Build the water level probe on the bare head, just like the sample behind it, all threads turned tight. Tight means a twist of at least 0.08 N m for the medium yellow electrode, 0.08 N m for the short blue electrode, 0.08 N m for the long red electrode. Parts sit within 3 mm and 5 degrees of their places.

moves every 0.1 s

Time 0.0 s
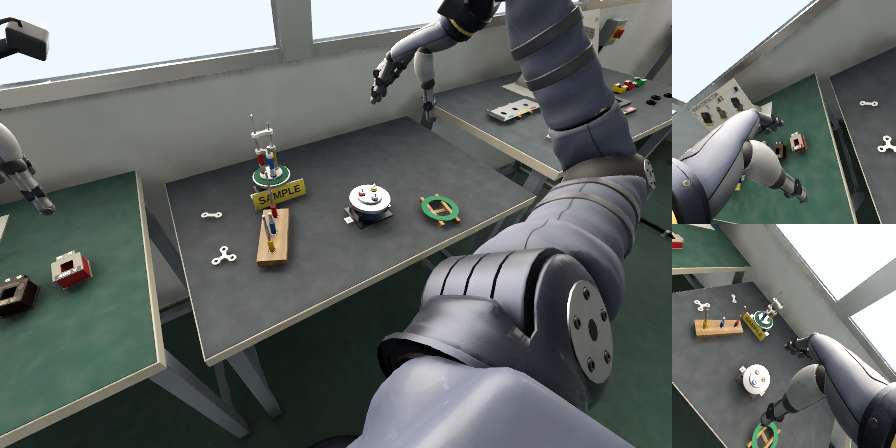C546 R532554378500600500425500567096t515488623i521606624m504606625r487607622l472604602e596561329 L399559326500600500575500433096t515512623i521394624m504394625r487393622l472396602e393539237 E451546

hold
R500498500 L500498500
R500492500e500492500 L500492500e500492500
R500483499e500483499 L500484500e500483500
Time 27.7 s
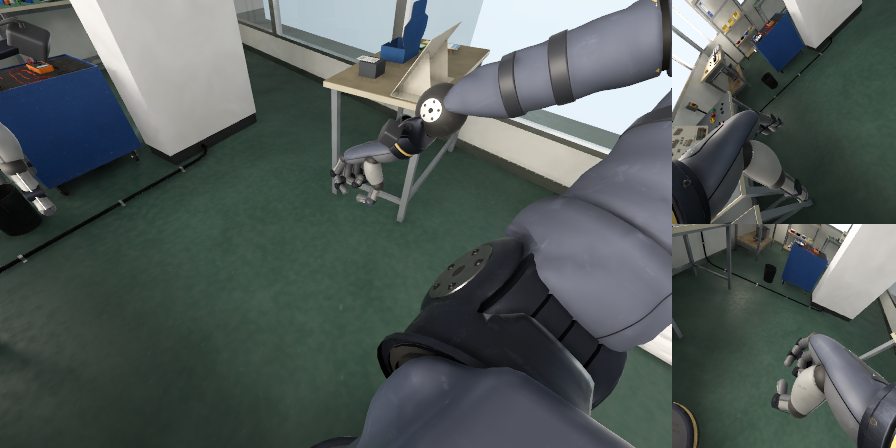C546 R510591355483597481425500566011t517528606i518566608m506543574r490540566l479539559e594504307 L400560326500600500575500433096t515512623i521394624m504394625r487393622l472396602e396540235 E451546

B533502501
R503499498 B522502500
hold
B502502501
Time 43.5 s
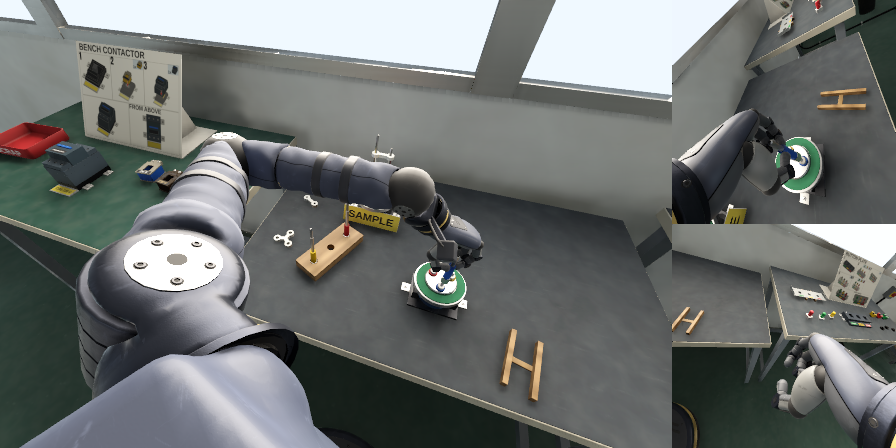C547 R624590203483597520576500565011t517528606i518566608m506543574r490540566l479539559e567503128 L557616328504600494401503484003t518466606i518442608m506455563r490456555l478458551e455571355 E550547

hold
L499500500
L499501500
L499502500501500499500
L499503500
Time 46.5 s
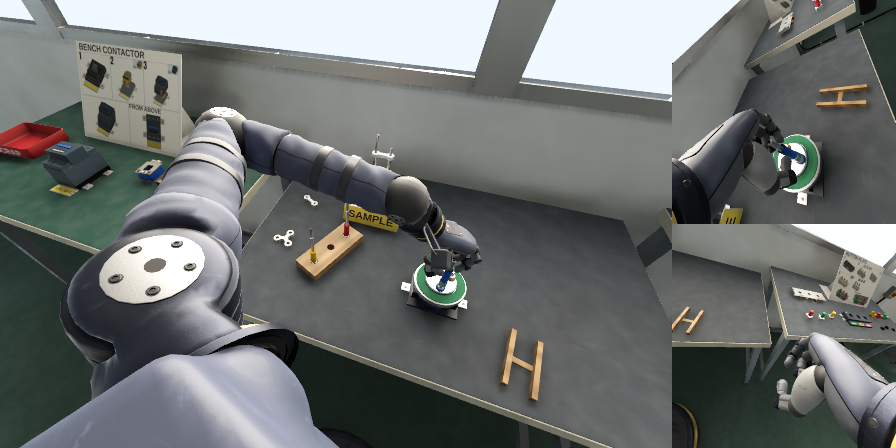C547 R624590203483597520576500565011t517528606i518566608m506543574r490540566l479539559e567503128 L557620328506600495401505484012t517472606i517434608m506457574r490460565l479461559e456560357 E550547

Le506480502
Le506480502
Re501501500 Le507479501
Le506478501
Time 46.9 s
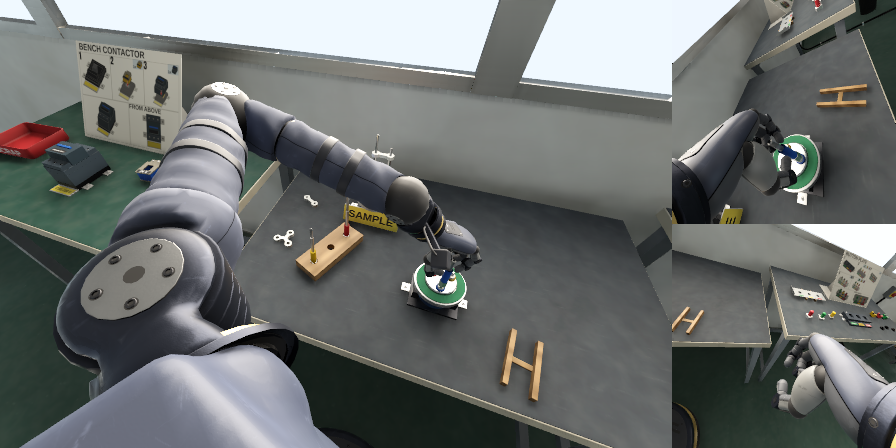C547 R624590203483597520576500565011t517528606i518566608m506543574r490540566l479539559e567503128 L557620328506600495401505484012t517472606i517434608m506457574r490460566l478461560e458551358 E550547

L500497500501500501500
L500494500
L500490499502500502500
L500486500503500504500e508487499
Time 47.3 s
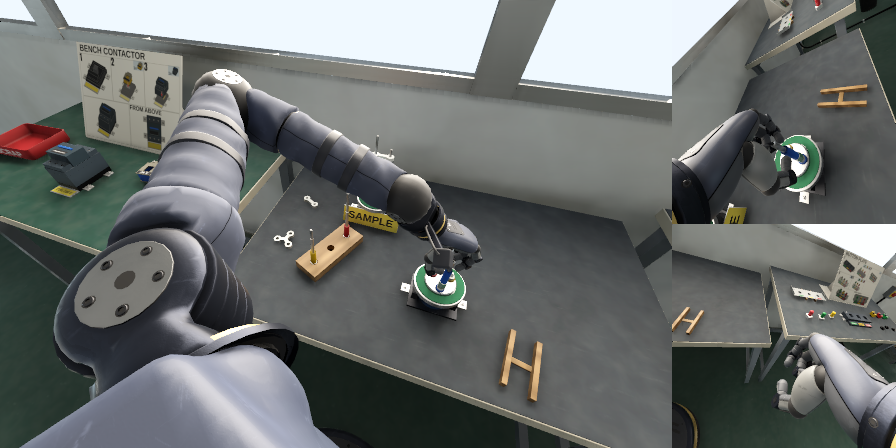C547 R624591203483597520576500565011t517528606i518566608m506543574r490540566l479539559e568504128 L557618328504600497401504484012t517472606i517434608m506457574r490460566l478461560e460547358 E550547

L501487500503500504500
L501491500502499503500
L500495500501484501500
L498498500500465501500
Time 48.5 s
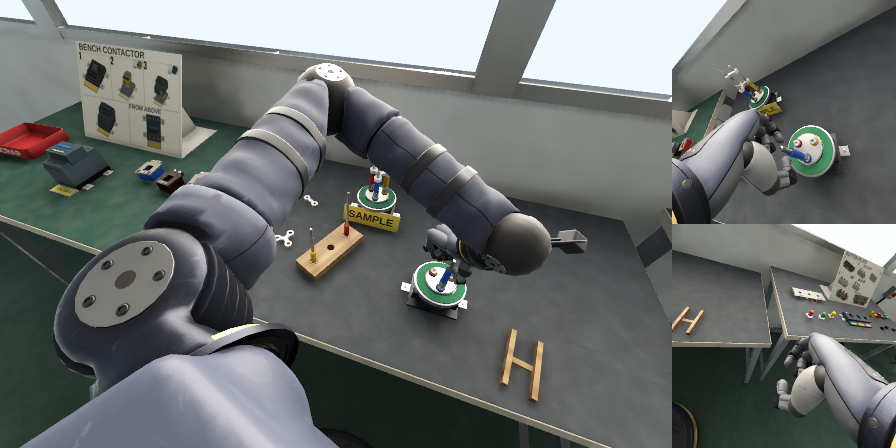C547 R624590203483597519576500565011t517528606i518566608m506543574r490540566l479539559e567504128 L556613328501600499515499401012t517472606i517434608m506457574r490460566l478461560e500542351 E550547

L500499498500459501500e531470480
L500499499500471501500e518484487
L500500500500478500500e512491491
L500500500500480500500e510492492
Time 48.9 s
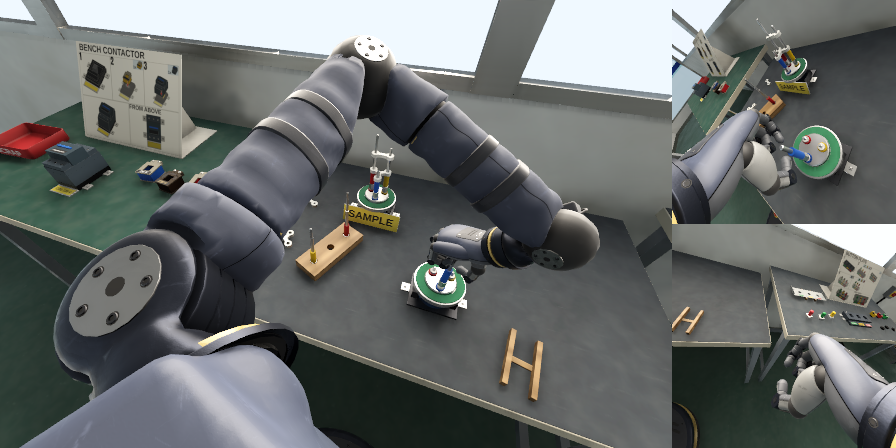C547 R624590203483597520576500565011t517528606i518566608m506543574r490540566l479539559e567504128 L556613328500600500560500420012t517472606i517434608m506457574r490460566l478461560e510534345 E550547

L500500499499481501500e514475483
L500500499499487500500e512469481
L501498500
hold
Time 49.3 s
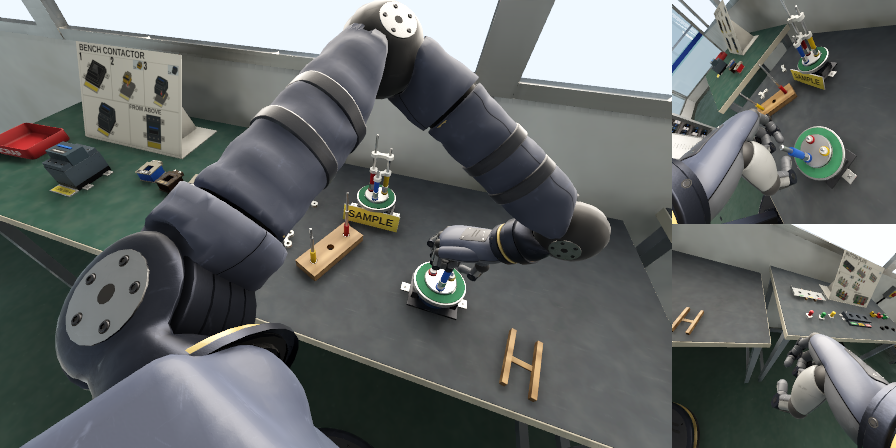C547 R624590203483597520576500565011t517528606i518566608m506543574r490540566l479539559e567504128 L556613327500600500575500433012t517472606i517434608m506457574r490460566l478461560e514525339 E550547

hold
hold
hold
Lt501495500i501506499
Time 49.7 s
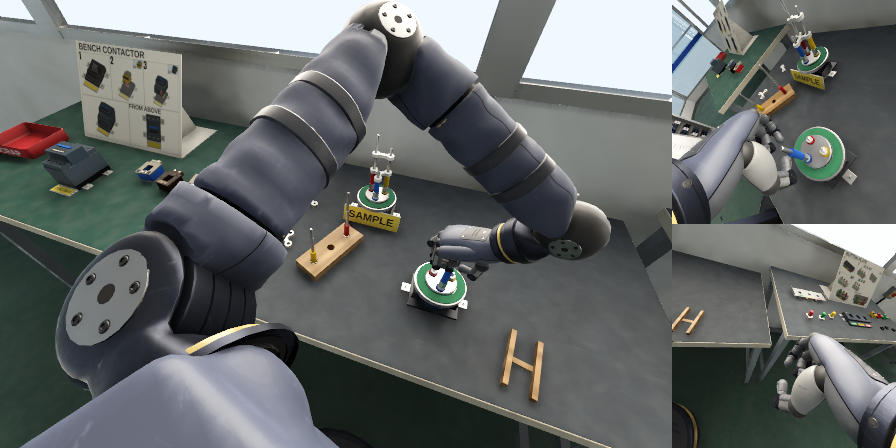C547 R624590203483597520576500565011t517528606i518566608m506543574r490540566l479539559e567504128 L556613327500600500574499433012t517472606i517434608m506457574r490460566l478461560e514525339 E550547

L500500500
L499500501t500496500i501505500
Lt500498500i501505500
Li500505500
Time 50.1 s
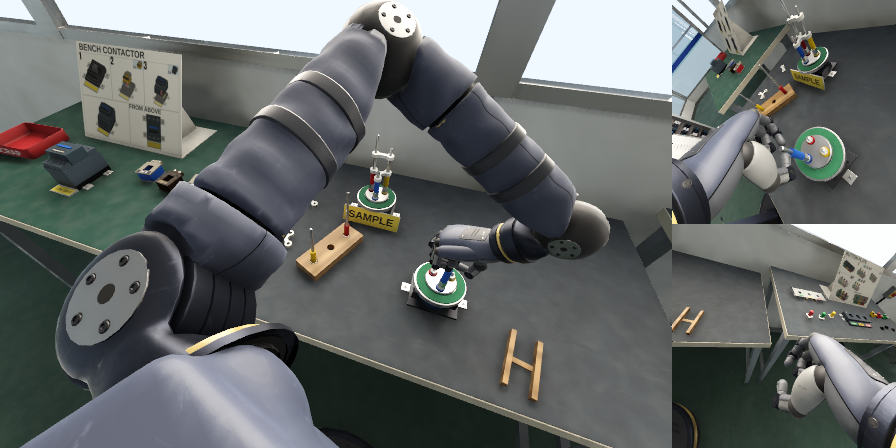C547 R624590203483597520576500565011t517528606i518566608m506543574r490540566l479539559e567504128 L556613328500600500574499433004t518467606i519440608m507457574r490460566l478461560e514525339 E550547

L500500500t500498500i500505500
Lt500497500i500505500
Lt500496500i501505500
Li500499500
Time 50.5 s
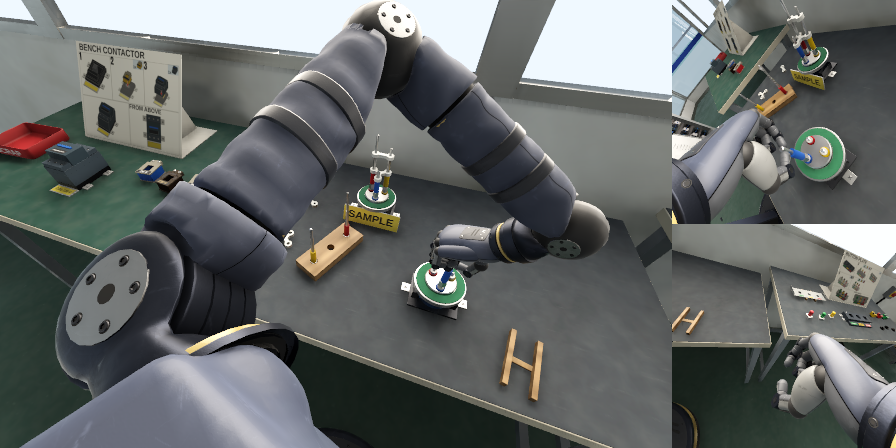C547 R624590203483597520576500565011t517528606i518566608m506543574r490540566l479539559e567504128 L556613328500600500574500433000t518465607i519445609m507457574r490460566l478461560e514525339 E550547

Lt500496497i501505497m500500499r500500499l500500499
Lt501490494i502510493m500500497r500500497l501500497
Lt502485490i504516489
Lm500500497r500500497l501499497
Lt502484491i504516490m500500497r500500497l501500497
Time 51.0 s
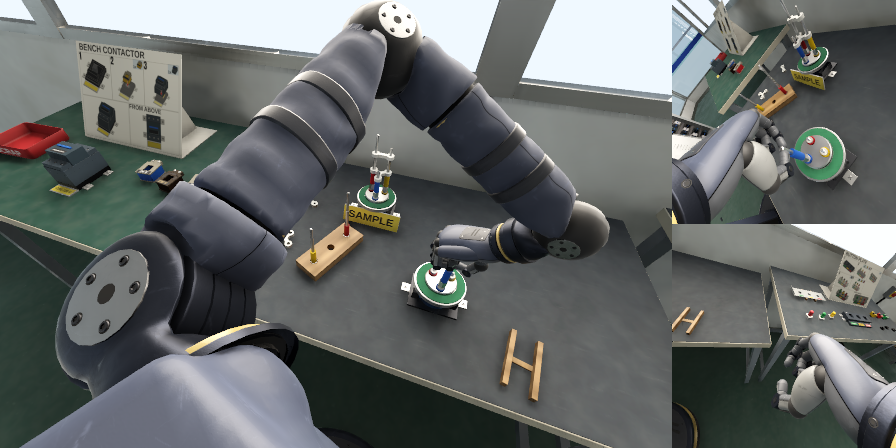C547 R624590203483597520576500565011t517528606i518566608m506543574r490540566l479539559e567504128 L556613328500600500574500433000t518464606i519446608m507457571r491460562l479460556e514525339 E550547

Lm500500497l500500498
Li504516489m500500497r500500497l500500498
L500500500500500500500m500500497r499500497l500500498
hold
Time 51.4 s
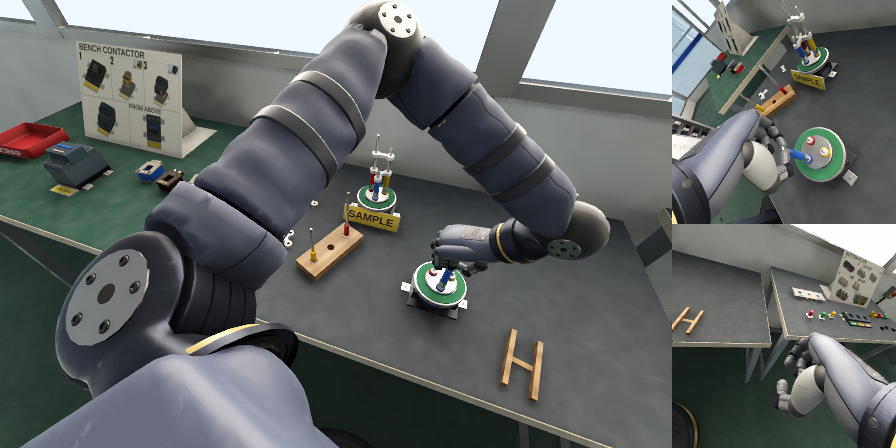C547 R624590203483597520576500565011t517528606i518566608m506543574r490540566l479539559e567504128 L556613328500600500574500433000t518464606i519446608m507456567r490460559l479461553e514525339 E550547

Lm500500497r500499498l500499498
hold
L500500500500508500500
L500500501500529500500m500499498r499499499l500499499
L500500502500547500500
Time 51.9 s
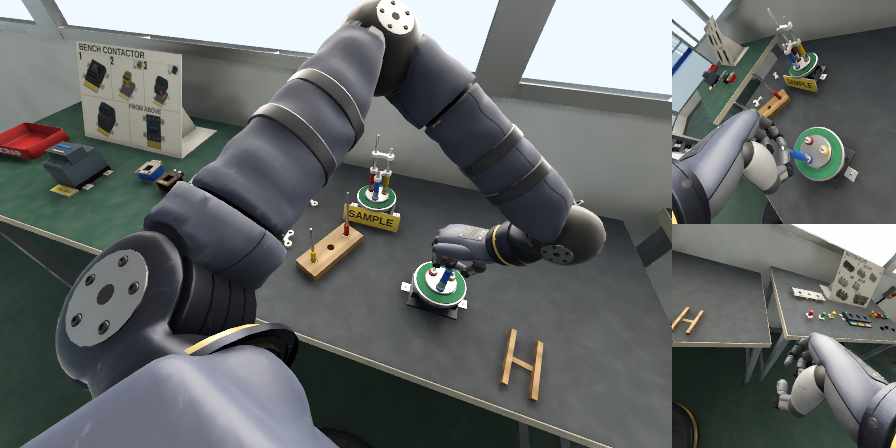C547 R624590203483597520576500565011t517528606i518566608m506543574r490540566l479539559e567504128 L555613328500600500560500420000t518464606i519446608m507456564r490459557l479459552e512524340 E550547

L500500502500553500500e474501516
L501500502500553500500r500499499l500499499e464510524
L501500502499553499500
L501500501499553499500e450510522
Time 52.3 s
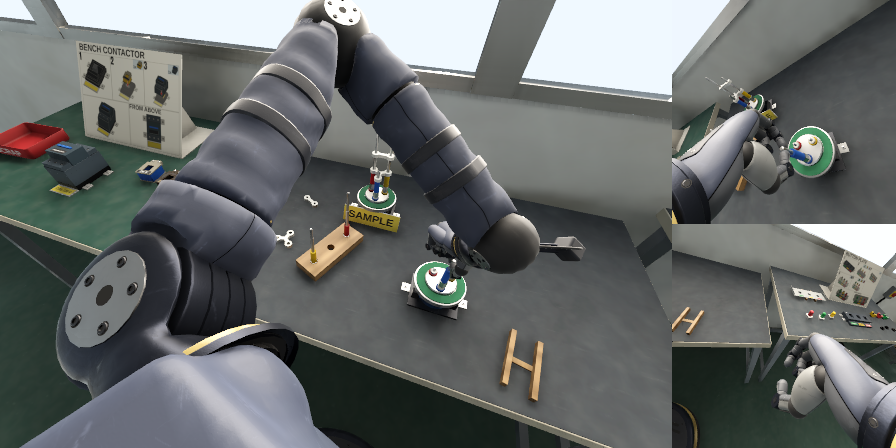C547 R624590203483597520576500565011t517528606i518566608m506543574r490540566l479539559e567504128 L556613329500600500482500402000t518463606i519446608m507455563r490458556l478458551e498525348 E550547

L502500500500553500500e444519523
L502500500500553500500
L501500500500553500500
L501500500500550500500
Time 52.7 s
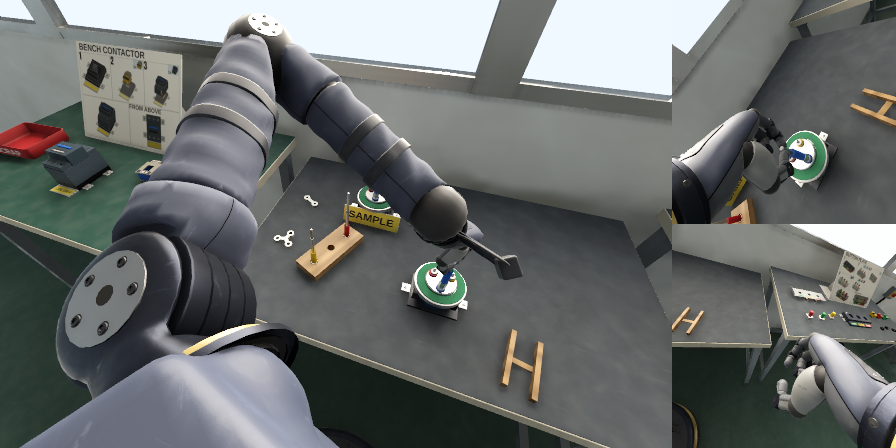C547 R624590203483597520576500565011t517528606i518566608m506543574r490540566l479539559e567504127 L557614329499600500416500446000t518463606i519446608m507455563r490458556l478458551e474531355 E550547

L501501499499543500500
L500501499499536500500e488489496
L500501498499532500500
L500501499500527500500
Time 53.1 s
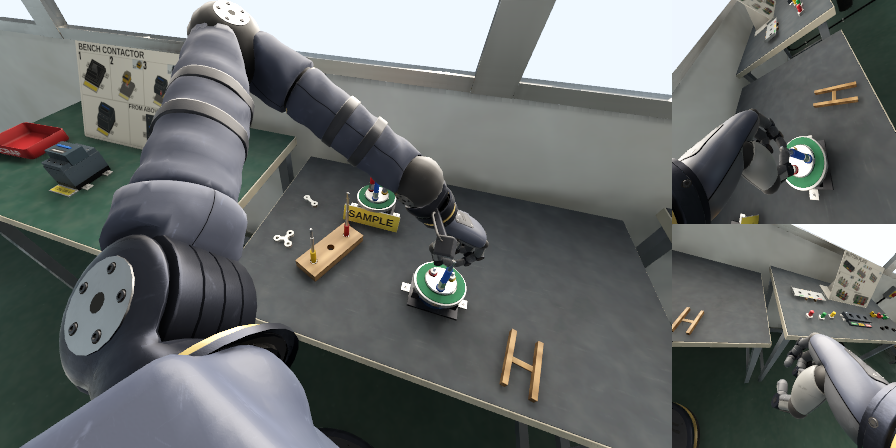C547 R624590203483597519576500565011t517528606i518566608m506543574r490540566l479539559e567504128 L557613329500600500400500502000t518463606i519446608m507455563r490458556l478458551e467526354 E550547

L500500499500523500500e504495498
L500500499500521501500e496515505
L500500499500521501500e493527508
L500500499500523500500
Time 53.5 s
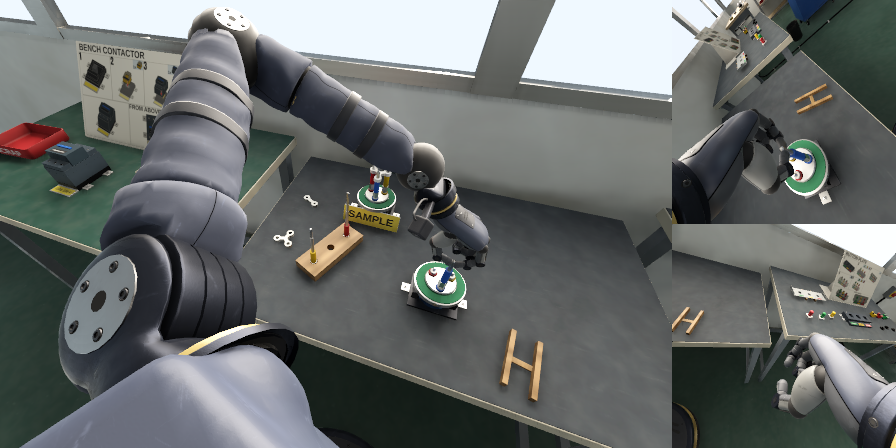C547 R624590203483597520576500565011t517528606i518566608m506543574r490540566l479539559e567504128 L557613328500600500406500535000t518463606i519446608m507455563r490458556l478458551e466531355 E550547

L500501499500528501500
L500500499500533501500
L499500499500538500500
L499500499500545500500
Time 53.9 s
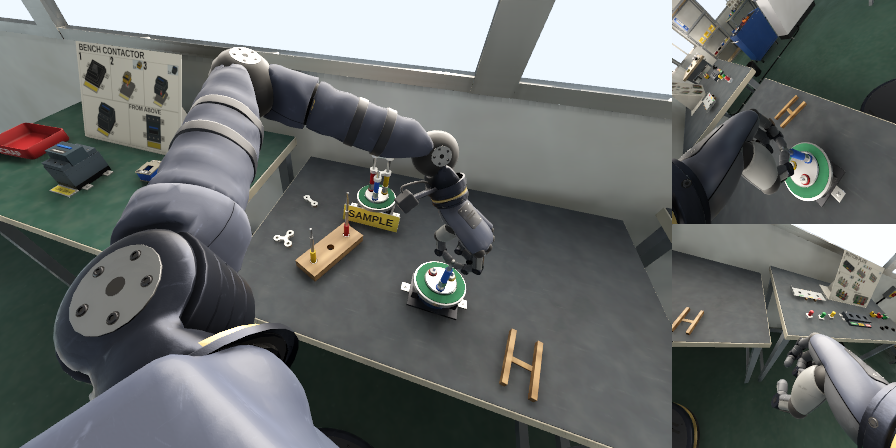C547 R624590203483597520576500565011t517528606i518566608m506543574r490540566l479539559e567504128 L557613328500600500434500575000t518463606i519446608m507455563r490458556l478458551e469542358 E550547

L499500498500551500500e538513499
L499500498500553500500
L498500498500553500500e548503492
L498500499501554500500
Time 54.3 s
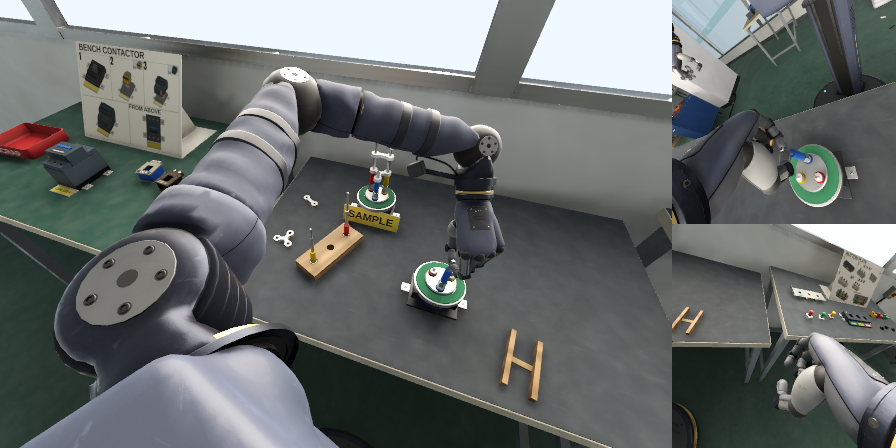C547 R624590203483597519576500565011t517528606i518566608m506543574r490540566l479539559e567504128 L557613327500600499507501600000t518463606i519446608m507455563r490458556l478458551e487547356 E550547

L498500499501554500500e543501487
L498500499501553500500
L497501500501553500500e535495485
L497500500501553500500
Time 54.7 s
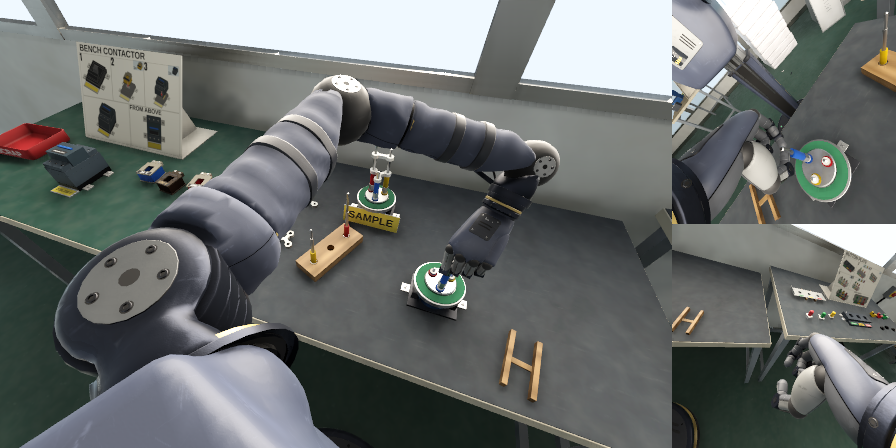C547 R624591203483597520576500565011t517528606i518566608m506543574r490540566l479539559e567504128 L557614327501600499578500562000t518463606i519446608m507455563r490458556l478458551e504546350 E550547

L498500500501548500500
L498500501500528501500e510496494
L499500501500509500500
Lt501487492i503515490m500499500r500499500
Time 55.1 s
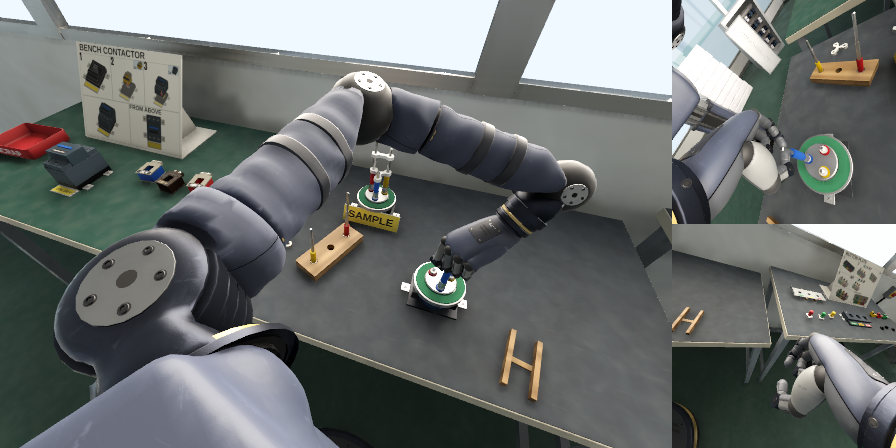C547 R624591203483597520576500565011t517528606i518566608m506543574r490540566l479539559e567504128 L556614327500600499598500521000t518463606i519446608m507455563r490458556l478458551e510545347 E550547

Lt501486491i503516489
L500500501501498500500t501491495i502510494
L500500501501491500500t500497499i500503499m500501500r500501500
L500500501500481499500t500501500i499499500m500501500
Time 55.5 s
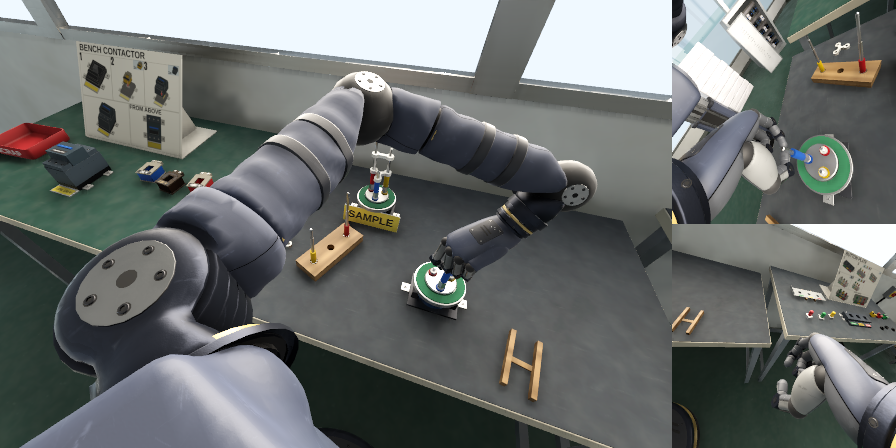C547 R624591203483597520576500565011t517528606i518566608m506543574r490540566l479539559e567504128 L556614327499600500597501523000t518464606i520446608m507455563r490457556l478458551e510545347 E550547

L501500501500465499500t500502500i499498500e486504508
L501501501500453500500t500504501i499496500
L501500501500448500500t501505501i499495500m500500501e470504514
L501500501499447499500t500506501i499492499m500501505r500501502l500501501e463500515
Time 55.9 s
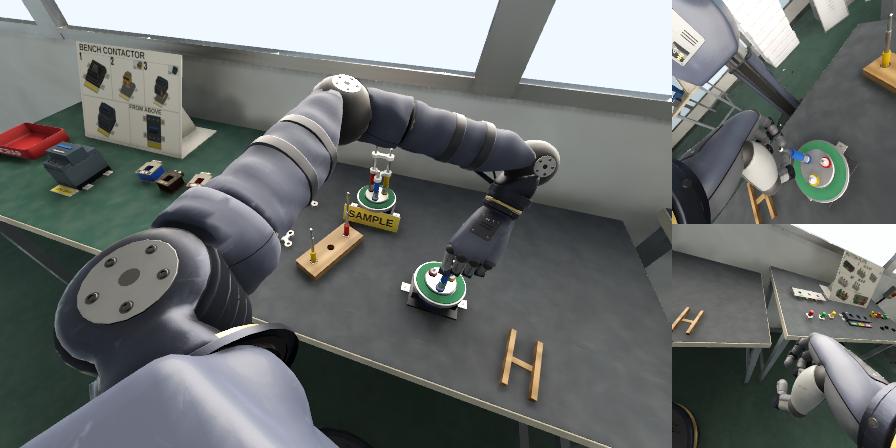C547 R624591203483597520576500565011t517528606i518566608m506543574r490540566l479539559e567504128 L557614327499600501562500578004t518468607i518442609m507456563r490458556l478458550e501548351 E550547

L501500501499447499500t500502499i500495499m500502507r500501506l501502505
L501499501500447499500m500501507r500501505l501503505e457497512
L501499501500447499500m499500506l501502506
L500499501499447499500r500500502e453494507
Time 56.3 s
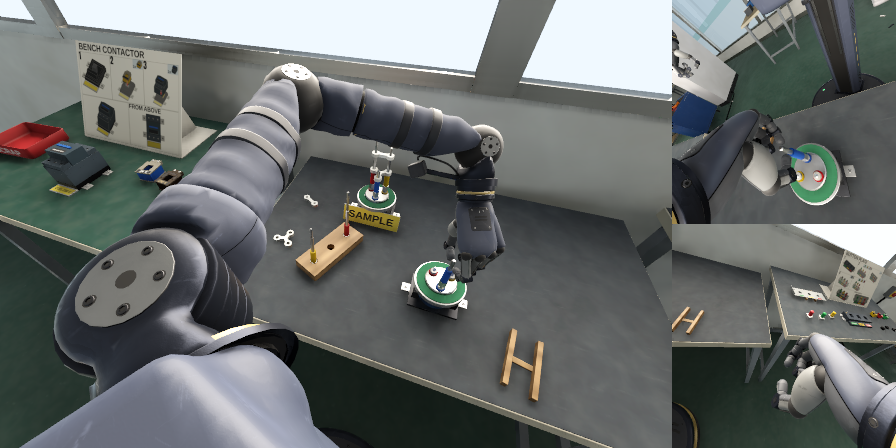C547 R624590203483597520576500565011t517528606i518566608m506543574r490540566l479539559e567504128 L557613328499600501487499599008t518470606i518437608m507457571r490459561l479461556e483546357 E550547

L500499501499447499500m500499503r500500502l500500503
L499499502500449499500r500500502e463484500
L499499501500457499500r500500502l500500502
L500499500500465499500r500500502
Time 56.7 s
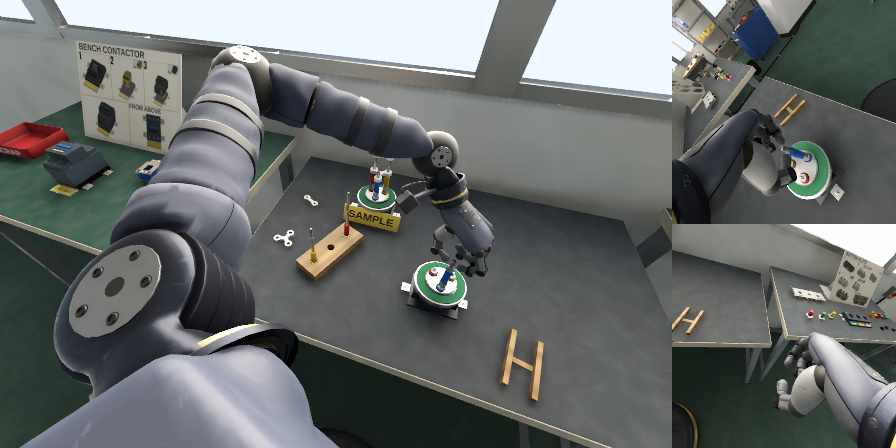C547 R624590203483597520576500565011t517528606i518566608m506543574r490540566l479539559e567504128 L557614329499600501423499564008t518470606i518437608m507456574r490459564l478461559e467540357 E550547

L500500500500468499500r500500502
L500499500500471499500
L499499499499474500500e500483496
L499500499499475500500e496499500
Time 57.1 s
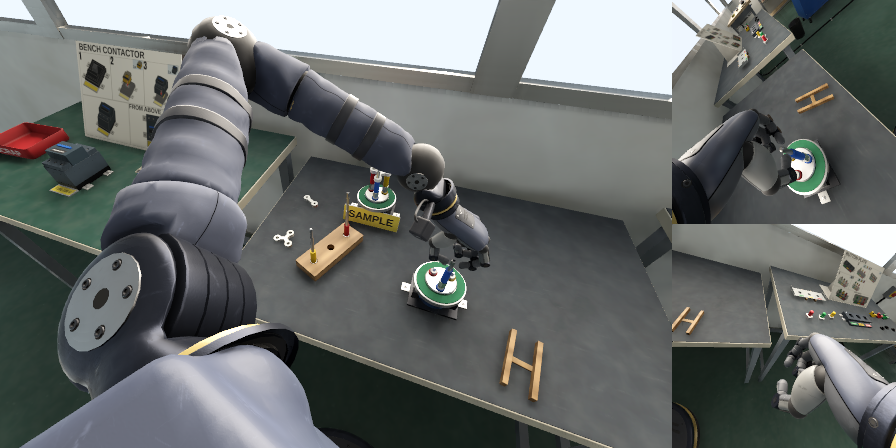C547 R624590203483597520576500565011t517528606i518566608m506543574r490540566l479539559e567504128 L557614329500600500403500525008t518470606i518437608m507456574r490459566l478461560e465531356 E550547

L499500500500475500500e494514503
L499500501500470500500e494526505
L500500501500463500500e500534506
L500499502501457500500e513530505
